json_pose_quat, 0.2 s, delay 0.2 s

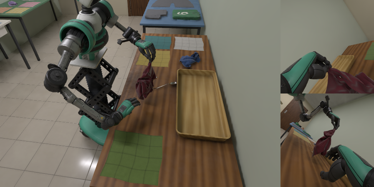R 362 -375 870, 33 63 -71, 33 62 71, 49, tips 15 15 124, 21 79 126, 4 79 126, -13 80 122, -27 82 109. L 442 -171 1077, 43 -29 -85, -70 48 -52, 0, tips 15 -59 117, 25 -59 126, 4 -53 124, -12 -49 121, -27 -51 110. Base. Camera 566 -1150 1680, -14 74 -66, 99 16 -3
{"right": {"position": [0.362, -0.375, 0.870], "rotation": [0.090, 0.223, 0.897, 0.371], "gripper": 0.049, "thumb": [0.015, 0.015, 0.124], "index": [0.021, 0.079, 0.126], "middle": [0.004, 0.079, 0.126], "ring": [-0.013, 0.080, 0.122], "little": [-0.027, 0.082, 0.109]}, "left": {"position": [0.442, -0.171, 1.077], "rotation": [0.128, -0.449, 0.851, -0.240], "gripper": 0.000, "thumb": [0.015, -0.059, 0.117], "index": [0.025, -0.059, 0.126], "middle": [0.004, -0.053, 0.124], "ring": [-0.012, -0.049, 0.121], "little": [-0.027, -0.051, 0.110]}, "base": [0.000, 0.000, 0.000]}

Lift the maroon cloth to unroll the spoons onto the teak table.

{"right": {"rotation": [0.090, 0.223, 0.896, 0.374], "thumb": [0.015, 0.014, 0.124], "middle": [0.004, 0.080, 0.126]}, "left": {"position": [0.443, -0.171, 1.076], "thumb": [0.019, -0.074, 0.106], "index": [0.019, -0.035, 0.116], "middle": [0.005, -0.045, 0.120]}}
